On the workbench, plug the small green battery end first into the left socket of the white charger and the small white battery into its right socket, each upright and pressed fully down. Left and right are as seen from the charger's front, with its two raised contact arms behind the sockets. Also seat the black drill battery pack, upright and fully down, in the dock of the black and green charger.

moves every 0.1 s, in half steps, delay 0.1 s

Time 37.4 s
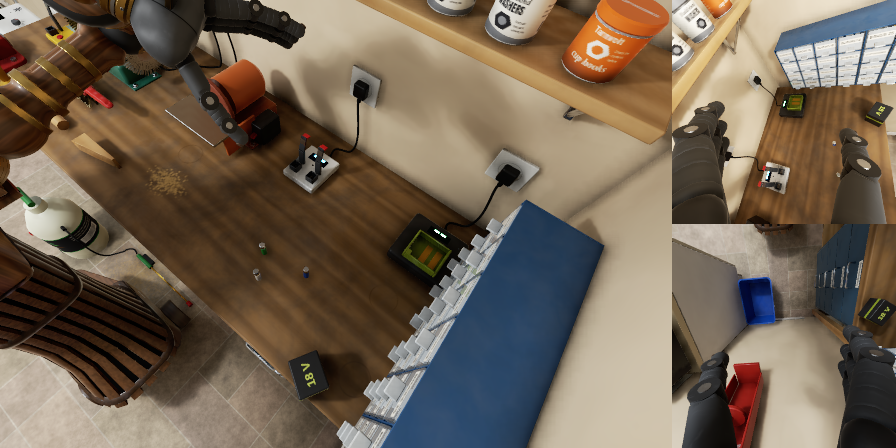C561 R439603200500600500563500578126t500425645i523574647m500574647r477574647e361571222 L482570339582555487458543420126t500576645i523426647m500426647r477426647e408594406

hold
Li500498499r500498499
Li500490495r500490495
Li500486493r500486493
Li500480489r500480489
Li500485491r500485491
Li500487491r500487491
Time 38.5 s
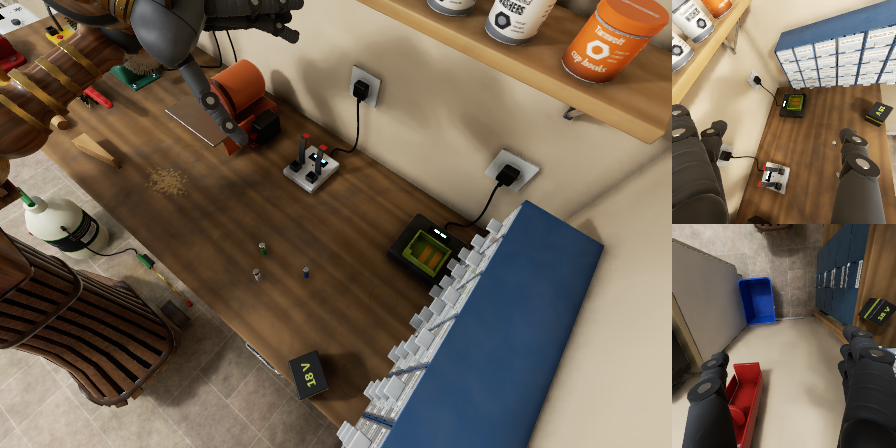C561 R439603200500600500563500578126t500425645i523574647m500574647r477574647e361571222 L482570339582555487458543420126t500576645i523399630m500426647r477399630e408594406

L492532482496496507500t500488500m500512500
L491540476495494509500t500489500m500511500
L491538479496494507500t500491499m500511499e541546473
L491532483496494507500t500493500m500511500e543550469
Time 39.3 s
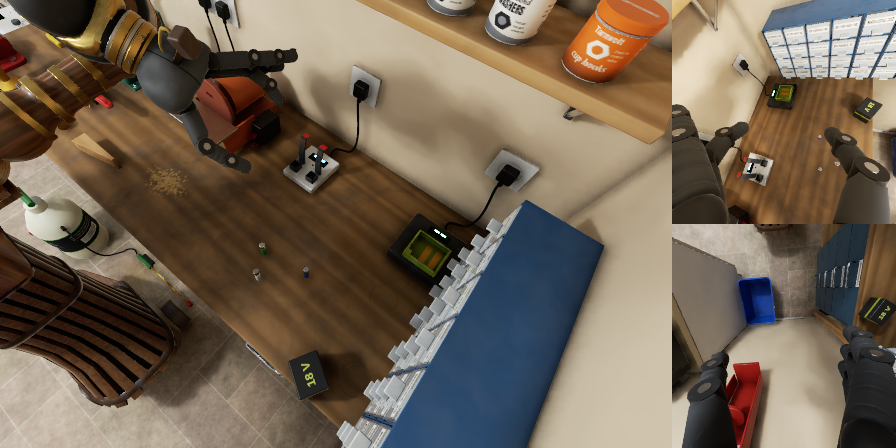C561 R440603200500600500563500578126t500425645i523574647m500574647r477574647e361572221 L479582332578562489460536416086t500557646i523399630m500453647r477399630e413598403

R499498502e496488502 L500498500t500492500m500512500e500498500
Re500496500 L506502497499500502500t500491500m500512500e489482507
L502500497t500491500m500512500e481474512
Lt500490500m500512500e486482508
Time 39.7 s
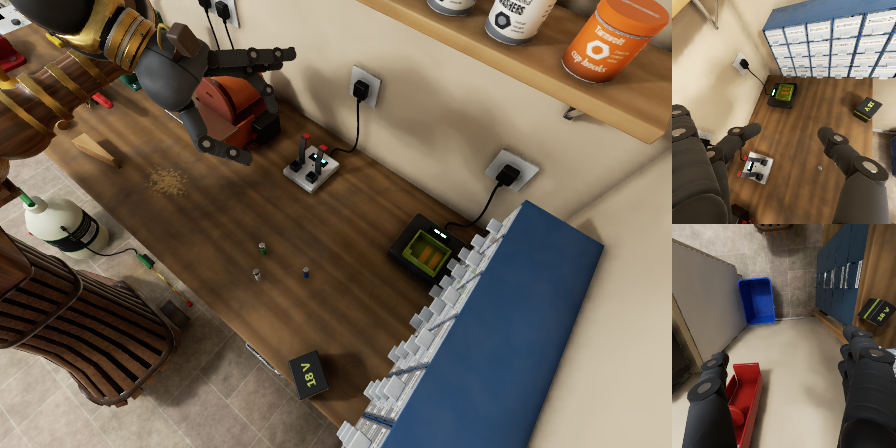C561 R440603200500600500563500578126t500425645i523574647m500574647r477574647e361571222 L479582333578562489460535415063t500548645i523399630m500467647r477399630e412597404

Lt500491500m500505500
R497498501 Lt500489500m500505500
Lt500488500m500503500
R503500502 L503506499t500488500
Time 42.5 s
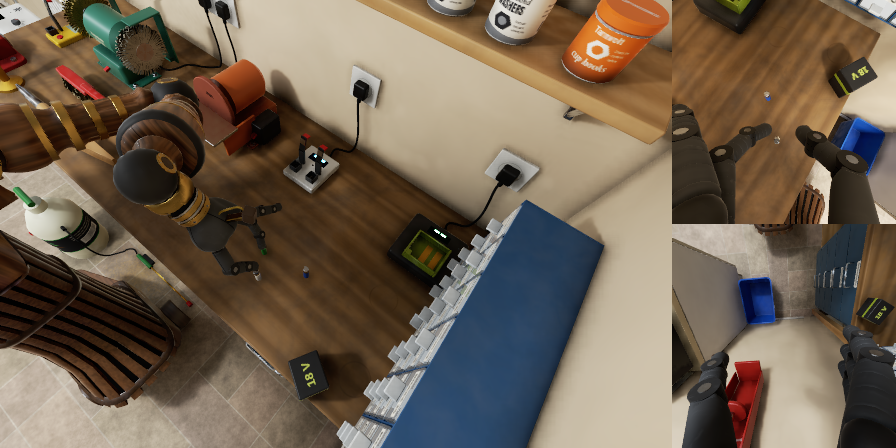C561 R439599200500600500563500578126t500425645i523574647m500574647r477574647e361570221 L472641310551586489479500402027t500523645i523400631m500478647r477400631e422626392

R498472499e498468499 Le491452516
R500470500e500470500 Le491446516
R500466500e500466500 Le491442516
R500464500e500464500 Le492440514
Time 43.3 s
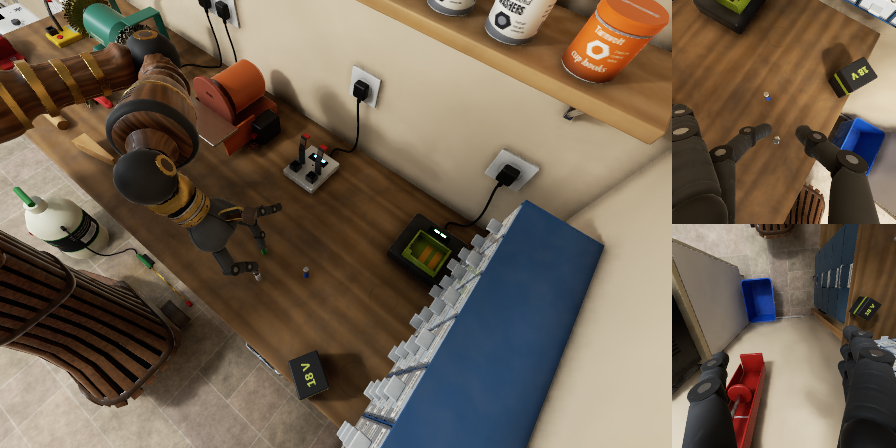C561 R439585200500600500563500578126t500425645i523574647m500574647r477574647e361554222 L472641310551586489479500402027t500523645i523400631m500478647r477400631e419605397

R500454500e500458500 Le493484500
R499454502e500456500 Le492494498
R499454502e501462498 Le490500497
R500454500e504466498 Le489504496
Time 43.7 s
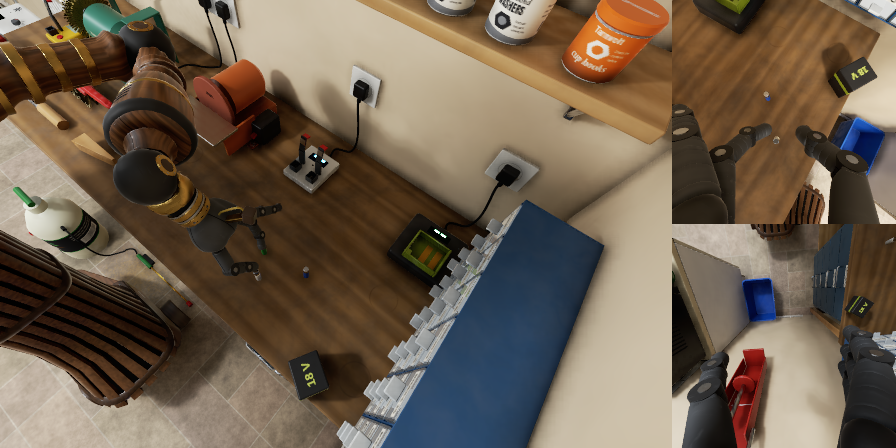C561 R439575200500600500563500578126t500425645i523574647m500574647r477574647e361545222 L472641310550586489478500402027t500523645i523400631m500478647r477400631e417601397

R498454499e501460498 Le485506494
R498454499e501460498 Le485508494
R498456499e500460500 Le483508493
R500458500e500460500 Le482508492
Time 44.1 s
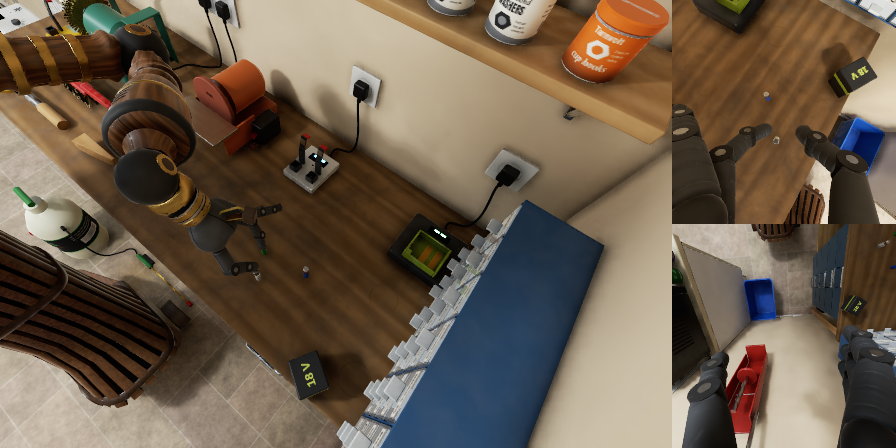C561 R439565200500600500563500578126t500425645i523574647m500574647r477574647e361537221 L472641310550586489478500402027t500523645i523400631m500478647r477400631e414602396

R500458500e499454502 Le480508491
R499460502e495446504 Le478506490
R499462502e495446504 Le478504490
R499464502e497458501 Le480502491
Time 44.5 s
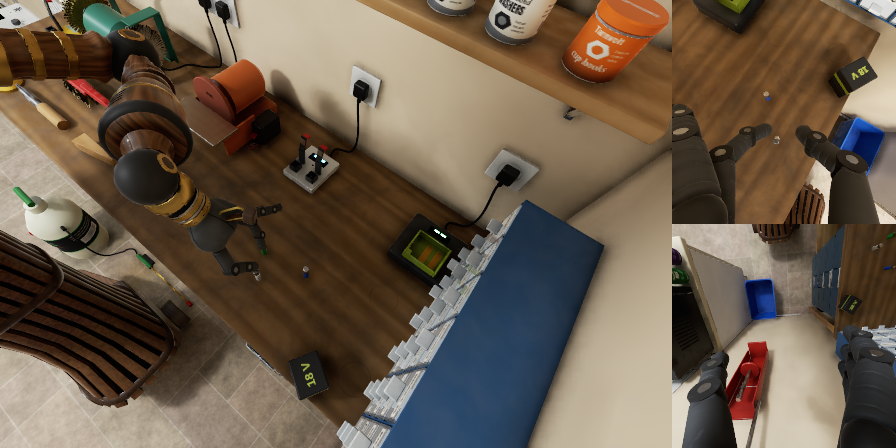C561 R439556200500600500563500578126t500425645i523574647m500574647r477574647e361527222 L472642310550586489478500402027t500523645i523400631m500478647r477400631e410603394

R500466500e500466500 Le482500492
R500470500e500472500 L500498500e484500491
R500474500e500474500 Le486500492
R498478499e500478500 Le488498493
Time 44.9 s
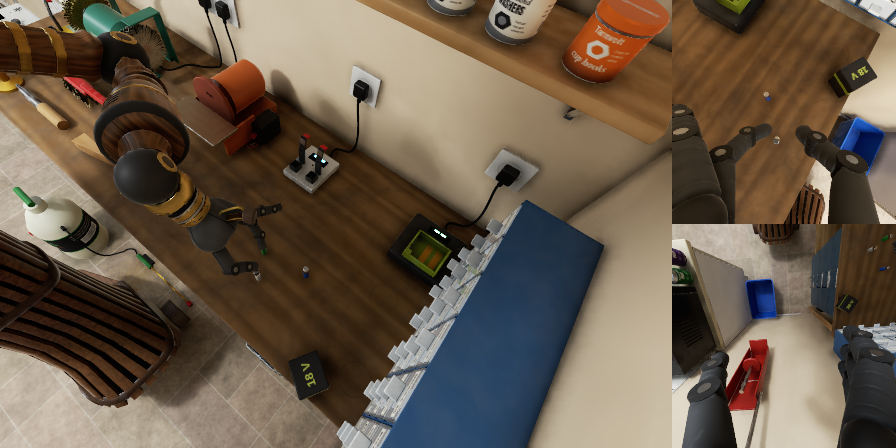C561 R439549200500600500563500578126t500425645i523574647m500574647r477574647e361519222 L472641310550586489478500402027t500523645i523400631m500478647r477400631e406603392

R498480499e500482500 Le490498494
R498484499e500486500
R500488500e500488500
R500490500
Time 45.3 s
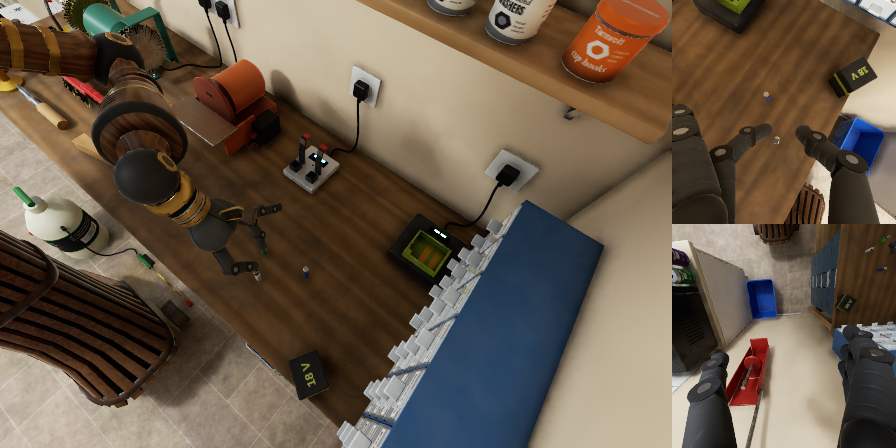C561 R439546200500600500563500578126t500425645i523574647m500574647r477574647e361515222 L472641310550586489478500402027t500523645i523400631m500478647r477400631e403603391

hold
L498498499
hold
hold
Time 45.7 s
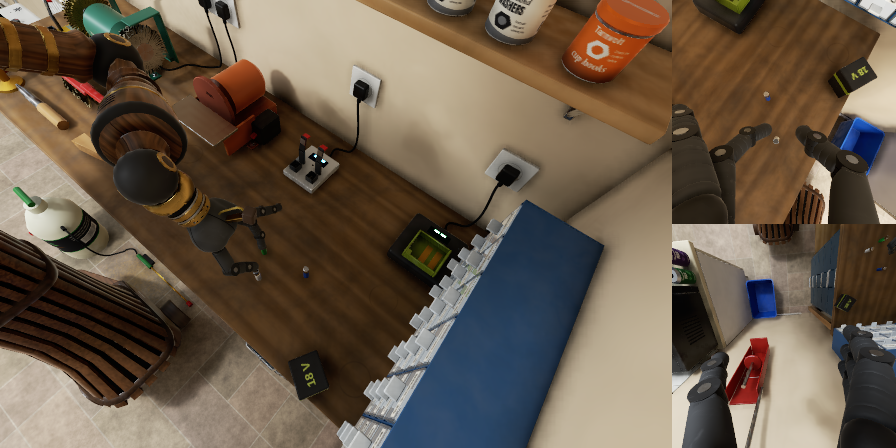C561 R439545200500600500563500578126t500425645i523574647m500574647r477574647e361515221 L472641310550586489478500402027t500523645i523400631m500478647r477400631e402603391

L491520520
L482548540502500501500
L474570554502502501500
R497498505 L468580564502504501500
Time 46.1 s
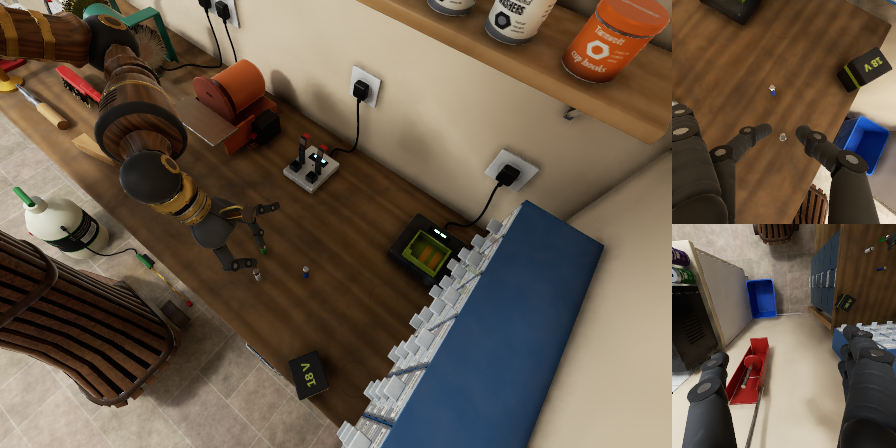C561 R440545200500600500563500578126t500425645i523574647m500574647r477574647e361515221 L470648315550586490478501402027t500523645i523400631m500478647r477400631e402598396

L467580566
L472574558502502501500
L478560543503502502500
L484546532
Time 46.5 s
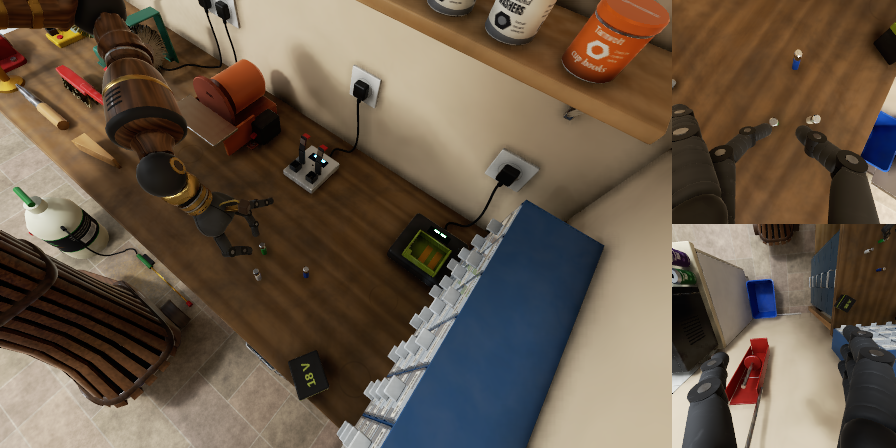C561 R439545201500600500563500578126t500425645i523574647m500574647r477574647e361514222 L463665329550586490476502403027t500523645i523400631m500478647r477400631e399585406

L492524518
L496506507
L497498505
L498498503
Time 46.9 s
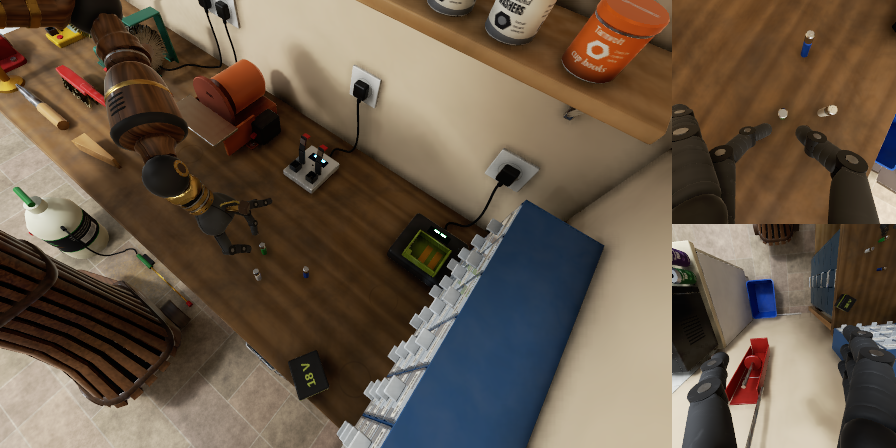C561 R439545200500600500563500578126t500425645i523574647m500574647r477574647e361514222 L462670332549587490476503403027t500523645i523400631m500478647r477400631e396585407

hold
hold
hold
L510514499
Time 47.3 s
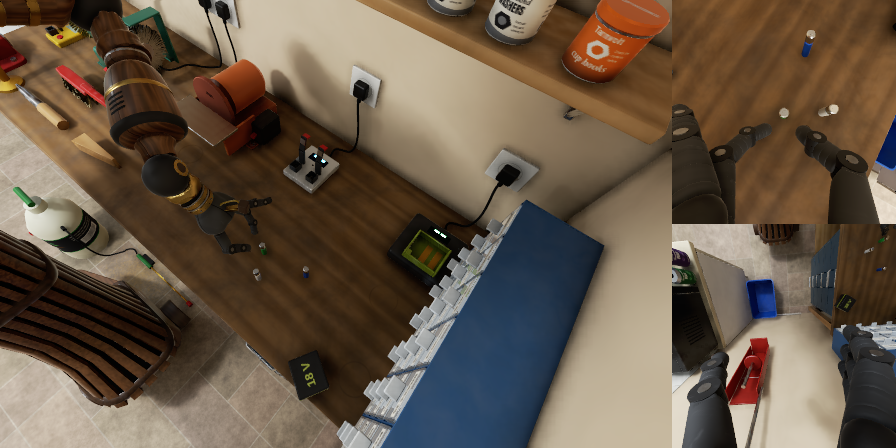C561 R439545200500600500563500578126t500425645i523574647m500574647r477574647e361514222 L462670332549587490476503403027t500523645i523400631m500478647r477400631e397584407

L520526498
L521530496
L519528495
L516524496
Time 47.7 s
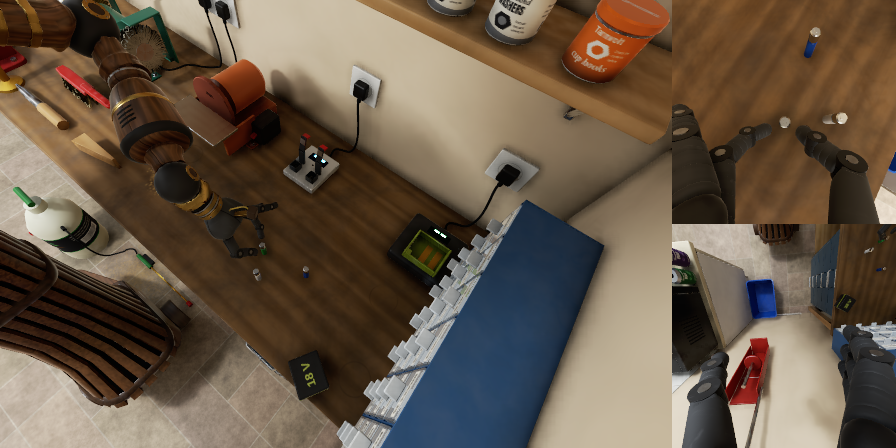C561 R439545200500600500563500578126t500425645i523574647m500574647r477574647e361514222 L466675331549587490476503403027t500523645i523400631m500478647r477400631e391596404

L511516497
L505508499
hold
hold
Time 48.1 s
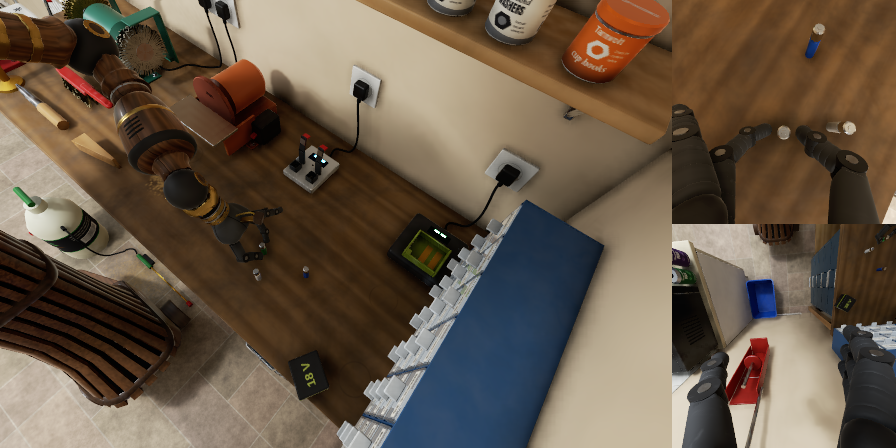C561 R439545200500600500563500578126t500425645i523574647m500574647r477574647e361514222 L468679331549587490476503403027t500523645i523400631m500478647r477400631e388603400

hold
hold
Lt500493501i500497498m500509500r500497498
Lt500498500m500505499
Lt500487496i500501500m500520492r500501500
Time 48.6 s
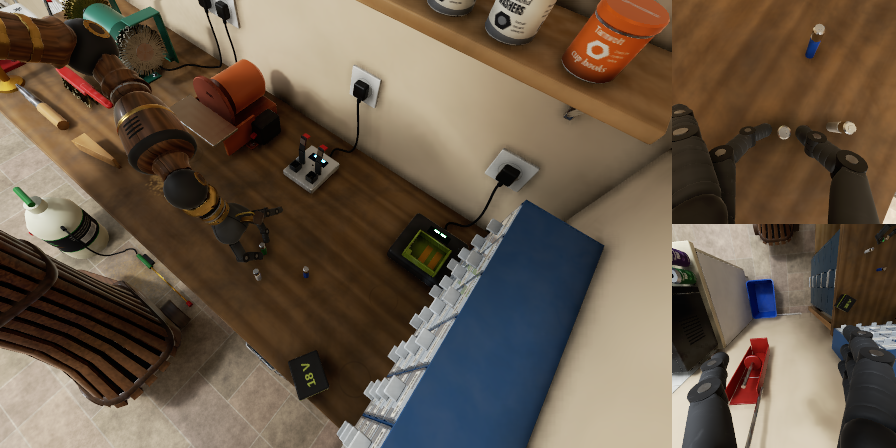C561 R439545200500600500563500578126t500425645i523574647m500574647r477574647e361514222 L468679331549587490476503403025t500522645i523399631m500479647r477399631e388603400

Lt500495500i500499499m500505500r500499499
hold
Lt500492497i500501501m500511496r500501501
Lt500481490i500506505m500529482r500506505
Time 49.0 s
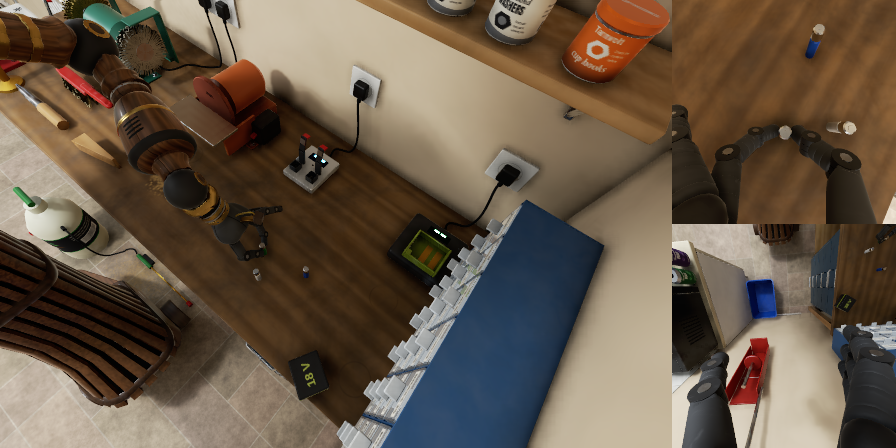C561 R439545200500600500563500578126t500425645i523574647m500574647r477574647e361514222 L468679331549587490476503403011t500516645i523398629m500487646r477398629e388603400

Lt500476486m500536474
L501486503t500479488i500506505m500533478r500506505
L500464507t500476488i500506505m500535478r500506505
L503456518500490500500t500476487i500507505m500537476r500507505
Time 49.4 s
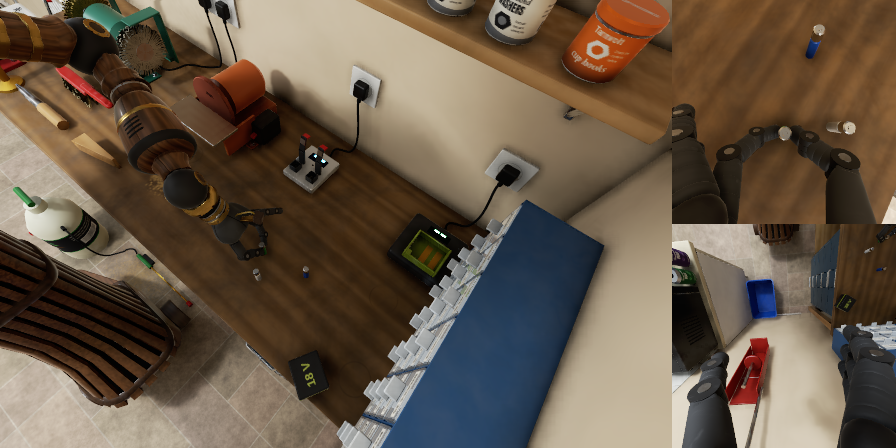C561 R439545200500600500563500578126t500425645i523574647m500574647r477574647e361514222 L468678331549587490476503403007t500514643i523404634m500489645r477404634e389601401

L509466537500470500500t500475487i500507505m500537475r500507505
L514476556500454500500i500506504r500506504
L519484571500444500500i500506503r500506503
L522488579500440500500i500504502r500504502
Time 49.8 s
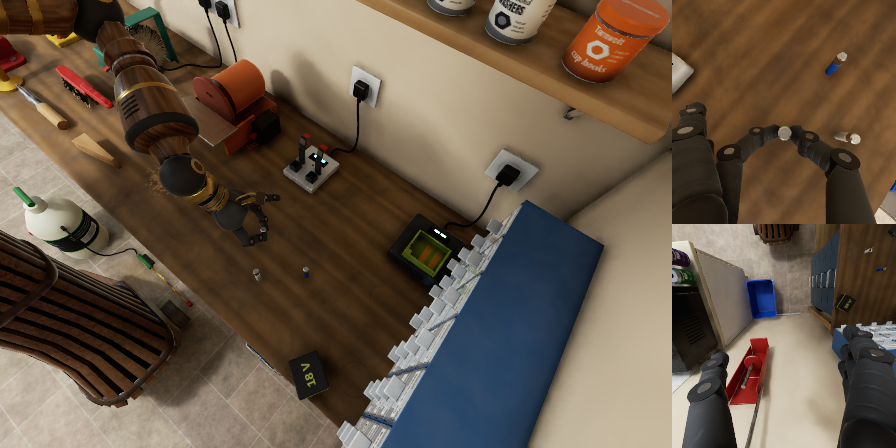C561 R439545200500600500563500578126t500425645i523574647m500574647r477574647e361514222 L470670339550586500496503400007t500514643i523411640m500489645r477411640e397587406

L521488584500438500500t500476488i500503502r500503502
L520486585500438500500i500505502r500505502
R499498502 L521486584502438501500
L523488585502438501500i500502501m500536476r500502501
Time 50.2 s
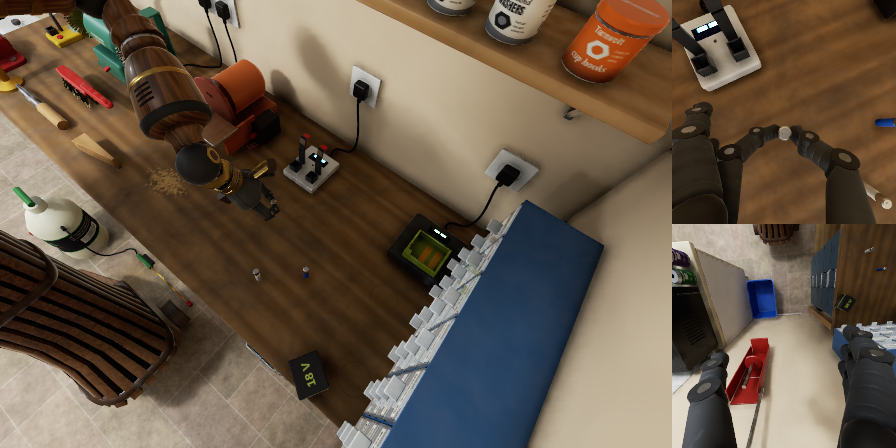C561 R439545200500600500563500578126t500425645i523574647m500574647r477574647e361514222 L474668357545587522540502408007t500514643i523416643m500489645r477416643e405576405

L526488584500438500500i500503501r500503501
L524488583500440500500
L521486581500440500500
L519490575502450501500
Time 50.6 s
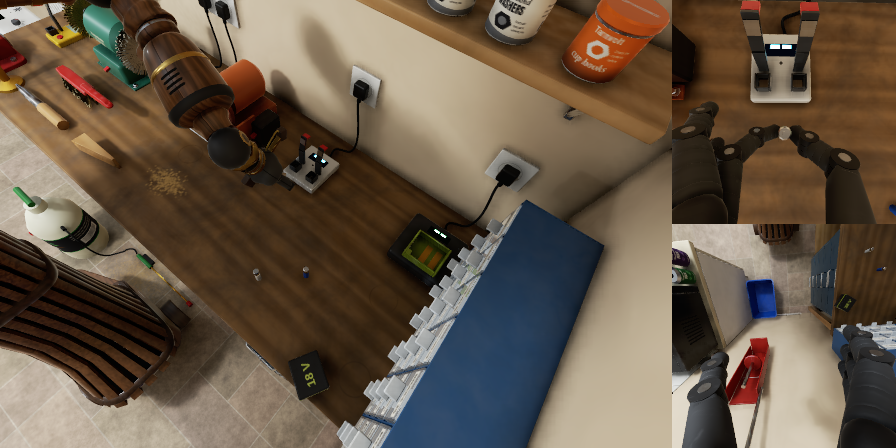C561 R440545200500600500563500578126t500425645i523574647m500574647r477574647e361515221 L480665375530587539577502436007t500514643i523422645m500489645r477422645e409571404

L518498561502466501500
L515506546500480500500t500477488
L512508532
L507506520
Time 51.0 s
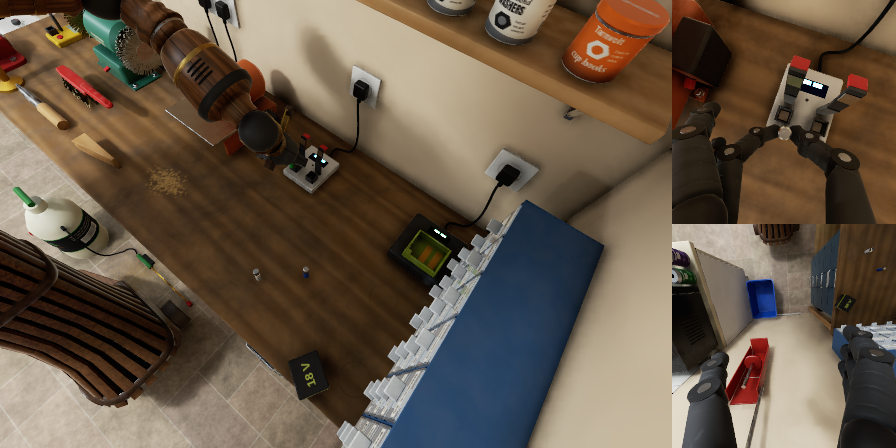C561 R439545200500600500563500578126t500425645i523574647m500574647r477574647e361513222 L483665389517587546592503461007t500514643i523422645m500489645r477422645e408576403

R500500500 L503504511
hold
hold
hold
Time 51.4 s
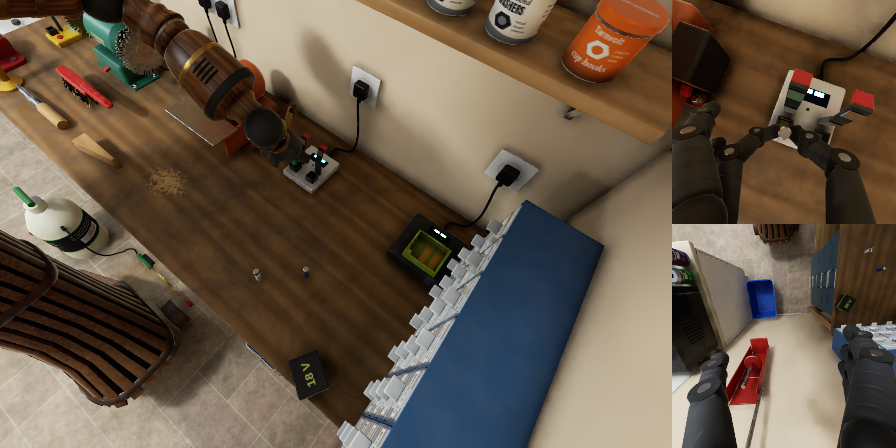C561 R439545200500600500563500578126t500425645i523574647m500574647r477574647e361514222 L485666392517587547592503461007t500514643i523422645m500489645r477422645e408577403

hold
L499500502
L500502504
L500502507
L500504507
L500506507
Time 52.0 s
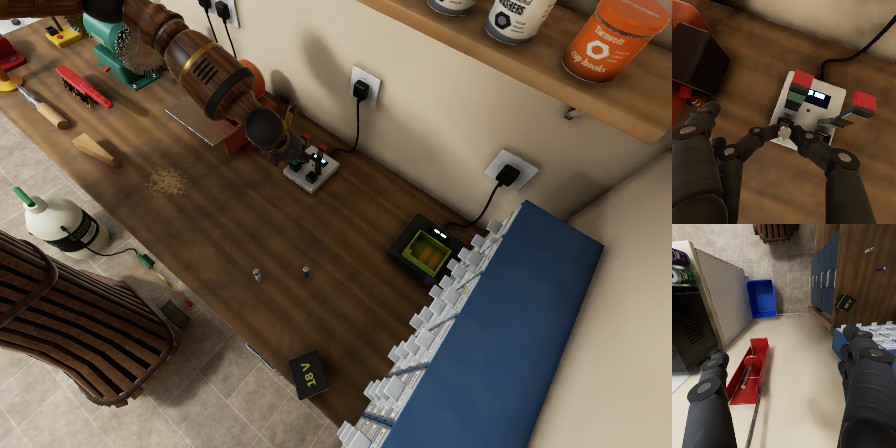C561 R439545200500600500563500578126t500425645i523574647m500574647r477574647e361514222 L485667393517587547592503461007t500514643i523422645m500489645r477422645e408577403

L501510503
L502510501
L500508500
L498508499
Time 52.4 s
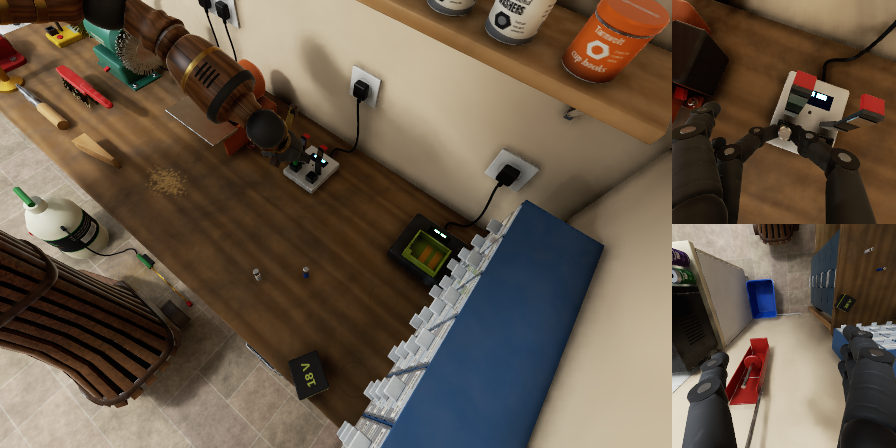C561 R439545200500600500563500578126t500425645i523574647m500574647r477574647e361514222 L485669394517587547592503461007t500514643i523422645m500489645r477422645e406580403

L500510500
L500510500
L500510500
L497510501
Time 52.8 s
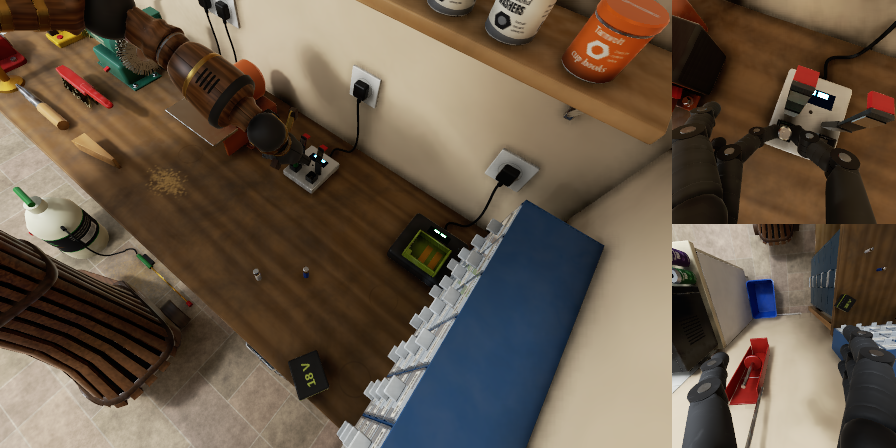C561 R439545200500600500563500578126t500425645i523574647m500574647r477574647e361514222 L485671394517587547592503461007t500514643i523422645m500489645r477422645e405584402

L497510501
L500508500
L500510500
L500512500
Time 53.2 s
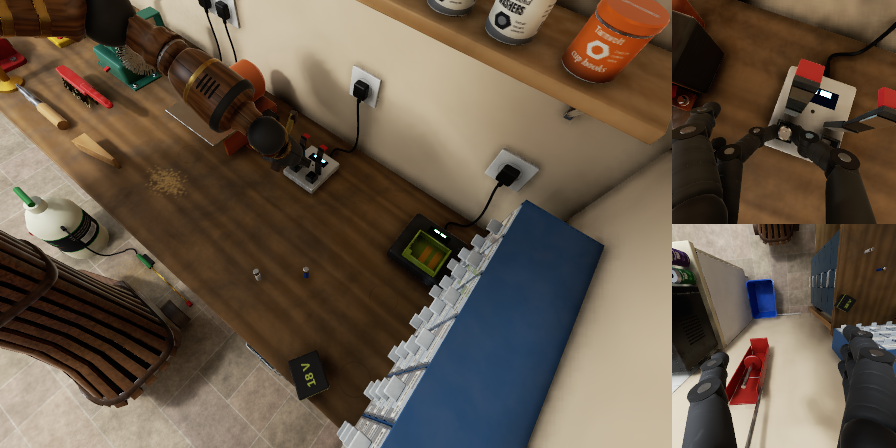C561 R439545200500600500563500578126t500425645i523574647m500574647r477574647e361514222 L485673394517587547592503461007t500514643i523422645m500489645r477422645e404587401

L500500500
hold
Lt500478489m500537475
hold
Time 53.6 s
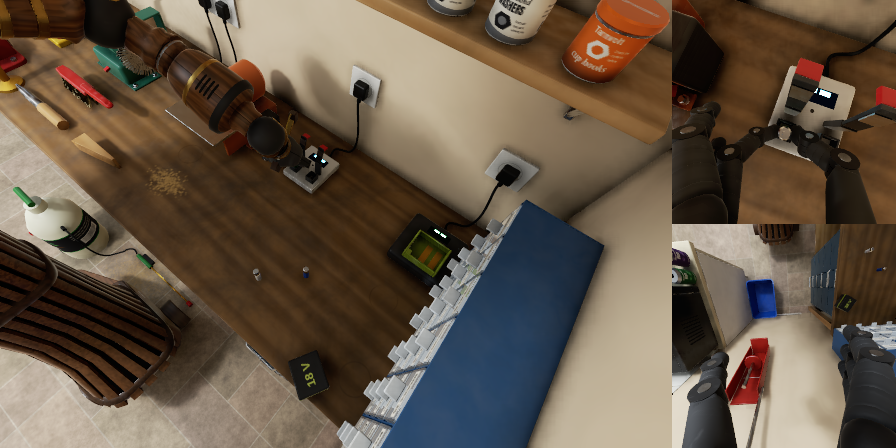C561 R439545200500600500563500578126t500425645i523574647m500574647r477574647e361514222 L485673394518587547592502461007t500514643i523422645m500489645r477422645e404588401

hold
hold
Lt500482492m500531481
L499500502t500493497m500513494
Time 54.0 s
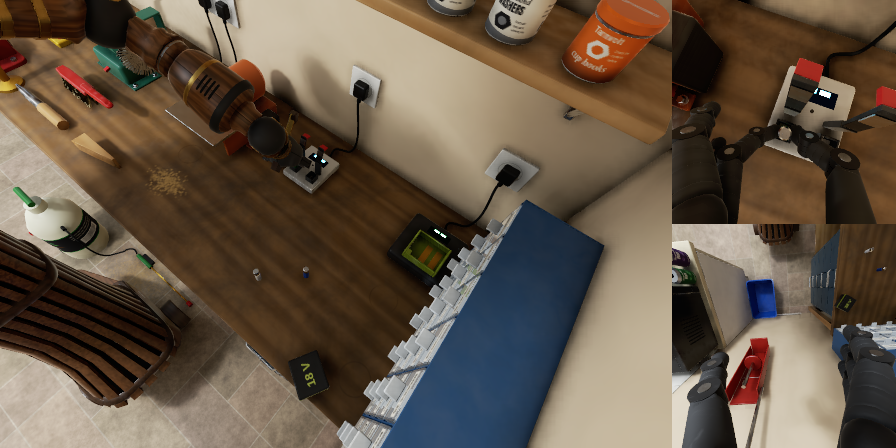C561 R439545200500600500563500578126t500425645i523574647m500574647r477574647e361514222 L485673394518587547592502461007t500514643i523422645m500489645r477422645e404588401

Lt500501500m500499500
Lt500502500m500498500
Lt500503500m500497500
Lt500504500m500497500
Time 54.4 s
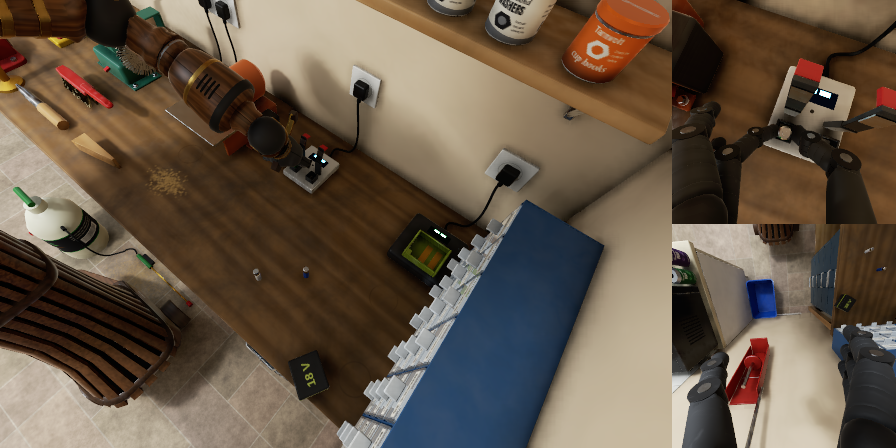C561 R439545200500600500563500578126t500425645i523574647m500574647r477574647e361514222 L485673394518587547592502461011t500516644i523422645m500487645r477422645e404587401

Lt500507501i500489494m500493501r500489494
Lt500505501i500483491m500493501r500483491
Lt500504501
Li500488491m500497501r500488491
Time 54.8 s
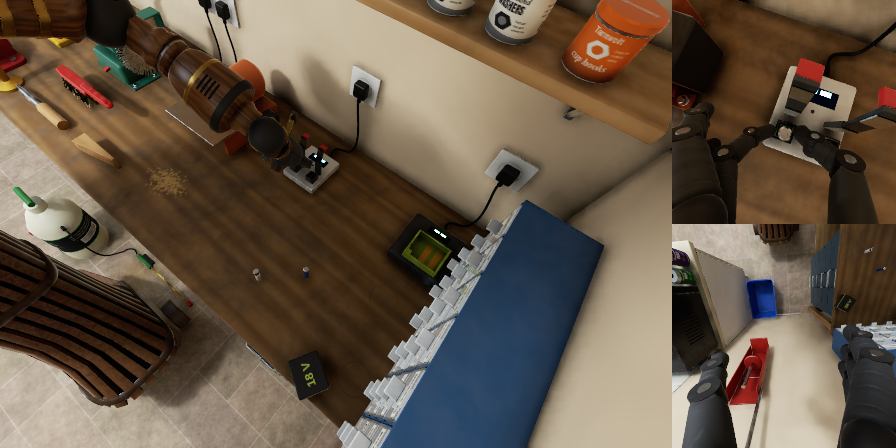C561 R439545200500600500563500578126t500425645i523574647m500574647r477574647e361514222 L485673394517587547592503461022t500521644i523413641m500481646r477413641e404587401

Li500491493r500491493
L500498500t500501500i500492494r500492494
hold
L500498500
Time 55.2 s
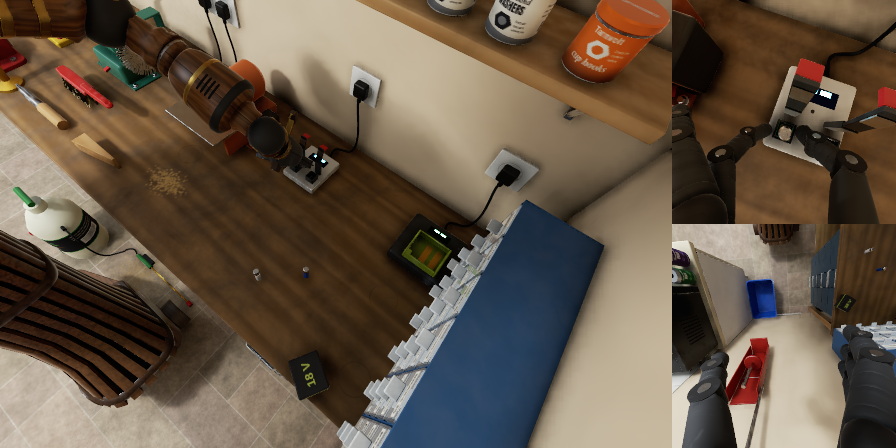C561 R439545200500600500563500578126t500425645i523574647m500574647r477574647e361514222 L485673394517587547592503461026t500523645i523399631m500479647r477399631e404587401

L498494499i500499499r500499499
L494478490i500498498r500498498
L492460477500502500500
L494462462500516500500
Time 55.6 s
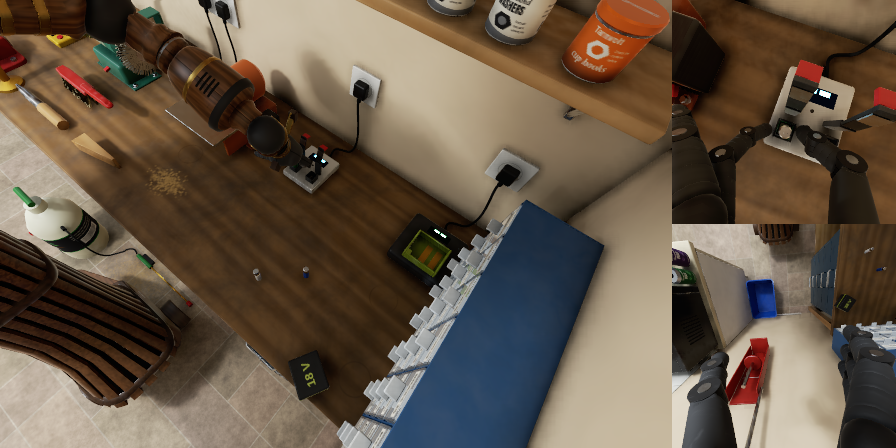C561 R439545200500600500563500578126t500425645i523574647m500574647r477574647e361514222 L485671393518587547592502461027t500523645i523399631m500478647r477399631e405585402

L496476447500532500500
L497492429501546498500i500497497
L498502416501556498500r500497497
L496504410501562498500
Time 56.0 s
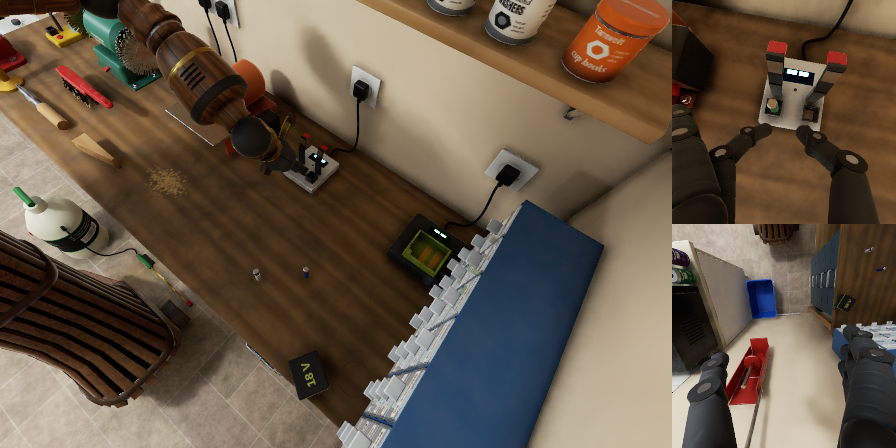C561 R440545200500600500563500578126t500425645i523574647m500574647r477574647e361514222 L484666382528586542581502442027t500523645i523399631m500478647r477399631e407576404

L496504406499562497500
L492506405498562499500
L487506410501562498500
L480506415501562498500
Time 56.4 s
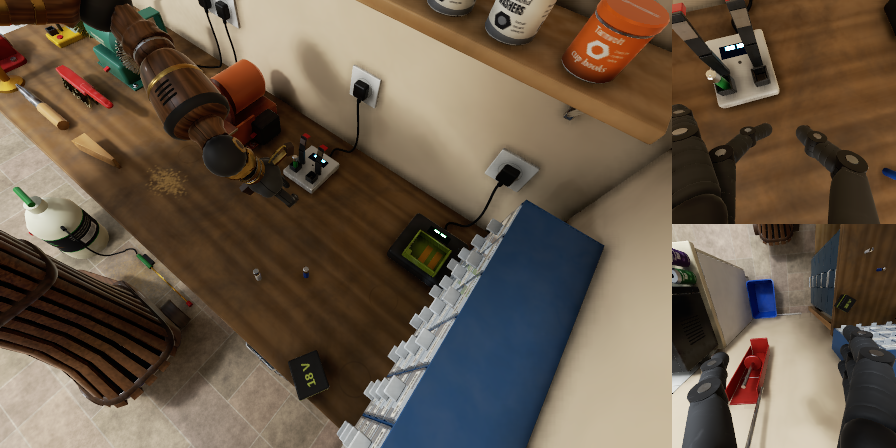C561 R439545200500600500563500578126t500425645i523574647m500574647r477574647e361514222 L483667361545586525547502412027t500523645i523399631m500478647r477399631e403582404

L471506419499562497500
L464506422499562497500
R500498504 L458506425498562499500
L453506425498562499500
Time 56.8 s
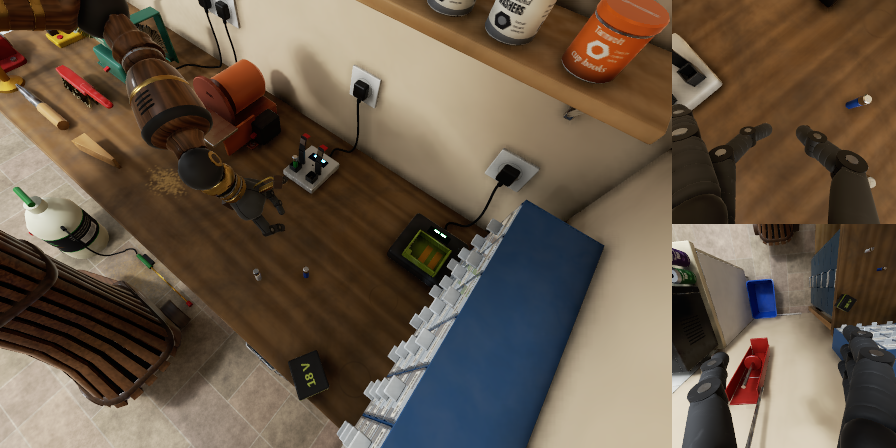C561 R439545200500600500563500578126t500425645i523574647m500574647r477574647e361514222 L478668342553585503501503400027t500523645i523399631m500478647r477399631e400586405

L450506426498562499500
L452504431498556499500
L456504440499550497500
L465504452501540498500
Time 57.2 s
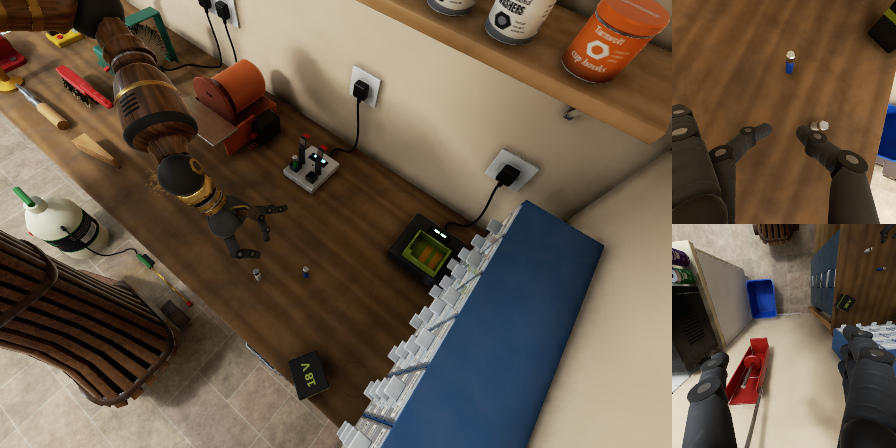C561 R440545200500600500563500578126t500425645i523574647m500574647r477574647e361515222 L467669326550584479457502410027t500523645i523399631m500478647r477399631e397587406

L474502465500530500500
L486500480499518502500
hold
L501500498
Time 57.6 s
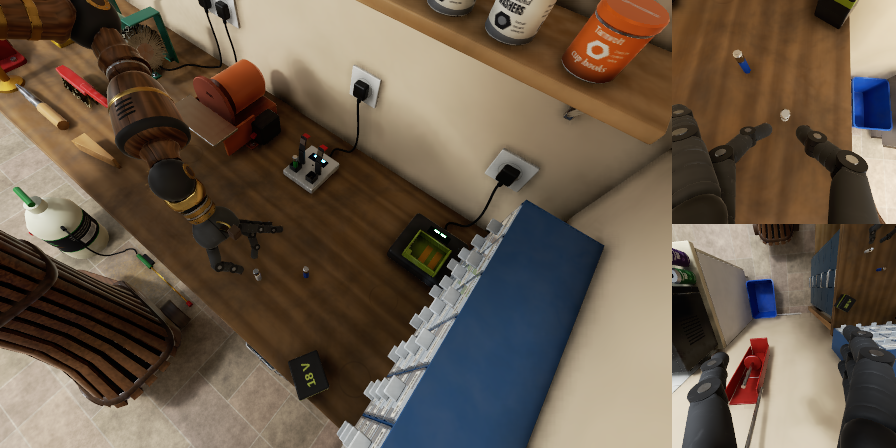C561 R439545200500600500563500578126t500425645i523574647m500574647r477574647e361515222 L461670318544584468438503422027t500523645i523399631m500478647r477399631e393592405

hold
hold
L506512497
L515526490
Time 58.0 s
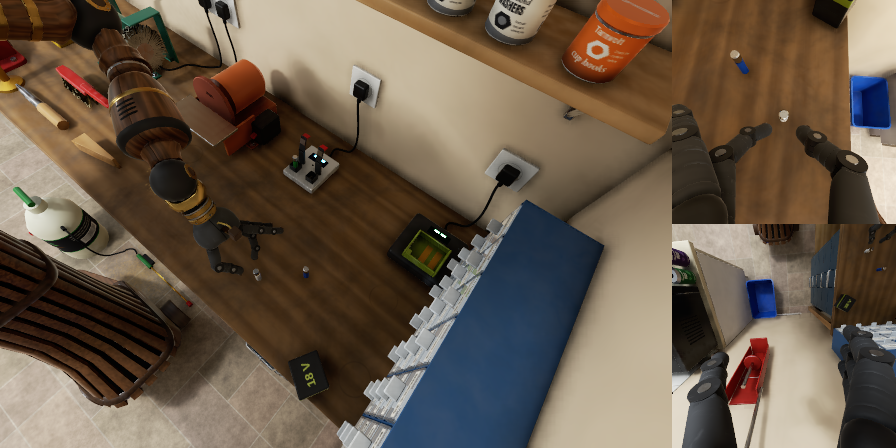C561 R440545200500600500563500578126t500425645i523574647m500574647r477574647e361515222 L461670317543584468437503422027t500523645i523399631m500478647r477399631e393592405

L519532488
L516530488
L510524490
R497498501 L507516492
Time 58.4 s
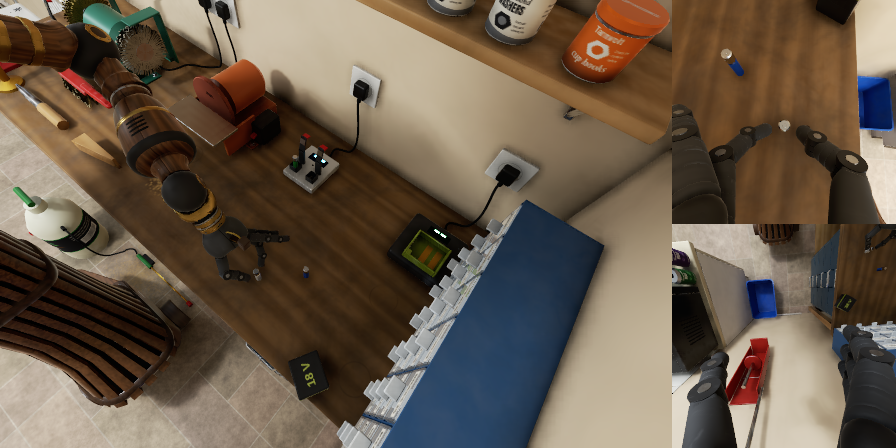C561 R439545200500600500563500578126t500425645i523574647m500574647r477574647e361514222 L465676315543584468437502422027t500523645i523399631m500478647r477399631e387606398

R500500500 L506508497
hold
hold
hold
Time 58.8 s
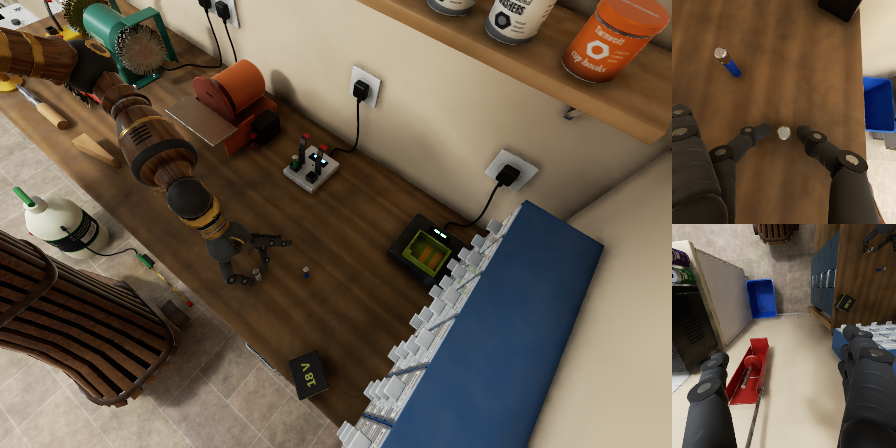C561 R439545200500600500563500578126t500425645i523574647m500574647r477574647e361516221 L466679314543584468437502422027t500523645i523399631m500478647r477399631e386610395

hold
hold
hold
R498500499 L497498501
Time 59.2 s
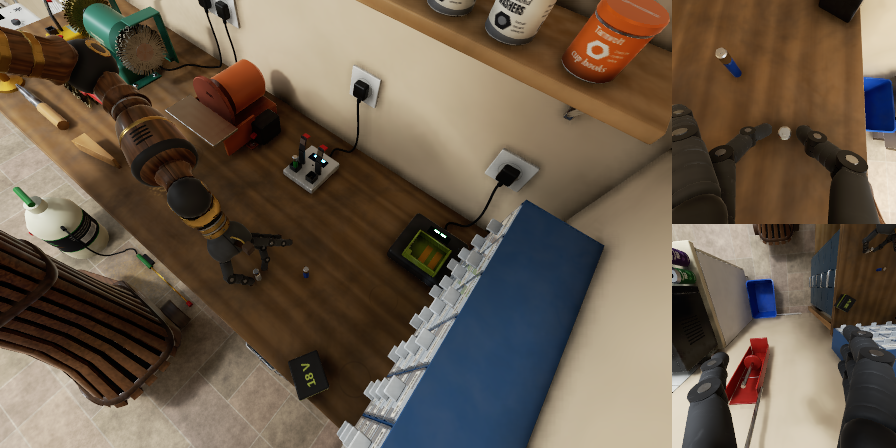C561 R439545200500600500563500578126t500425645i523574647m500574647r477574647e362516221 L466679314544584468438502422027t500523645i523399631m500478647r477399631e386610395

hold
L498498499
hold
hold
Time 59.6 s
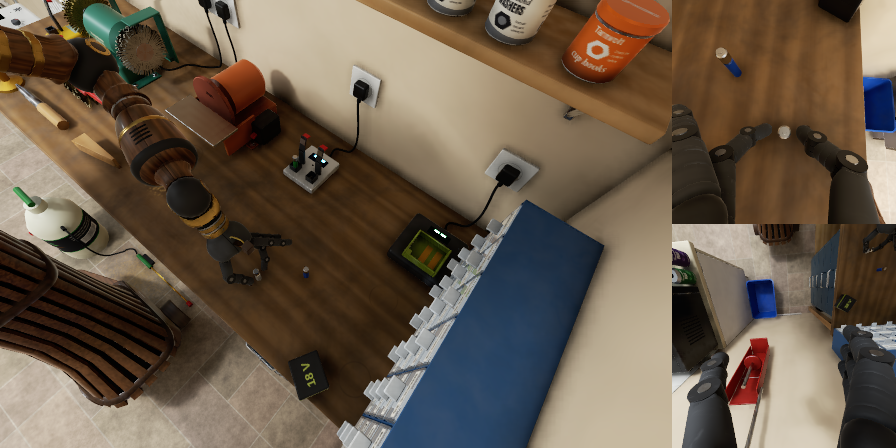C561 R439545200500600500563500578126t500425645i523574647m500574647r477574647e361514222 L466679314543584468437503422027t500523645i523399631m500478647r477399631e386609396

Lt500492500i500498498m500509500r500498498
Lt500497499m500505498
Lt500487495i500501500m500520492r500501500
Lt500496500i500498498m500505500r500498498
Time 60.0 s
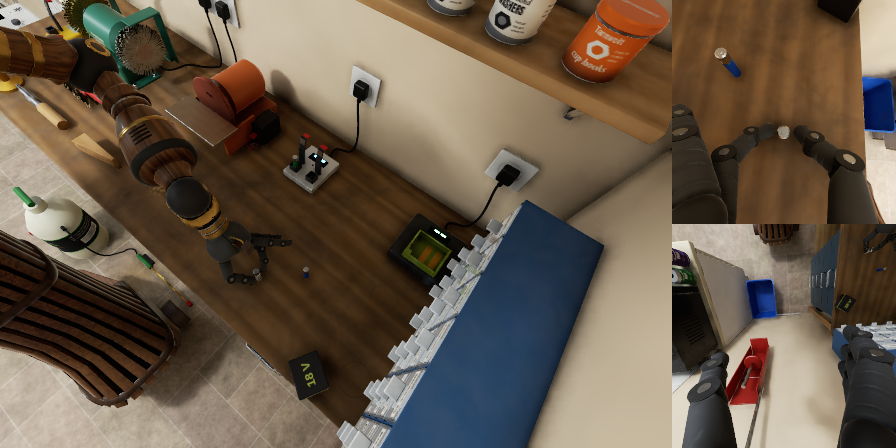C561 R439545200500600500563500578126t500425645i523574647m500574647r477574647e361514222 L466678314543584468437503422018t500520645i523400631m500483646r477400631e386610396

Lt500501501m500500502
Lt500493498i500497497m500510496r500497497
Lt500481491i500500499m500528483r500500499
Lt500472484i500503503m500538473r500503503
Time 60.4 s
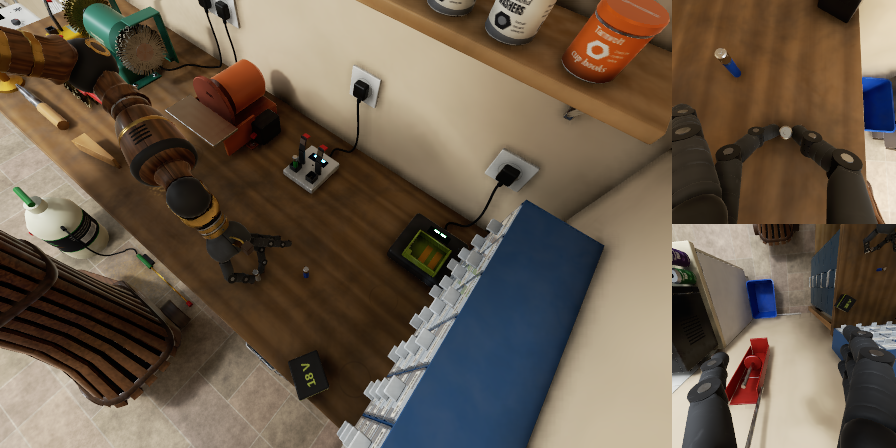C561 R439545200500600500563500578126t500425645i523574647m500574647r477574647e361514222 L466678314543584468437502422011t500517644i523402633m500489645r477402633e386610396

L501488503t500474485i500504503m500535475r500504503
L501464505t500473485i500504503m500537475r500504503
L505456519500490500500i500504503r500504503
L515466538500470500500i500505503r500505503
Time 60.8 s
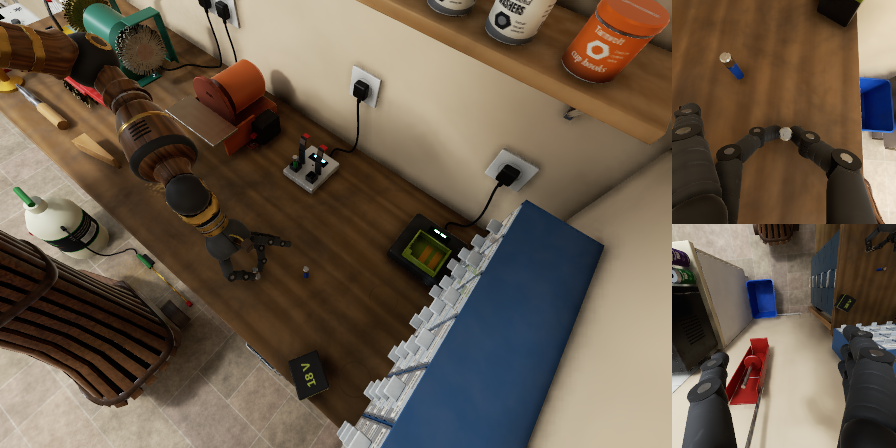C561 R439545200500600500563500578126t500425645i523574647m500574647r477574647e361514222 L466675314544584468437503422007t500514643i523407637m500490644r477407637e388606398

L523478557500452500500t500474486i500503502r500503502
L529486570500442500500
L531490578500438500500i500504502r500504502
L533490579501436498500i500503502r500503502
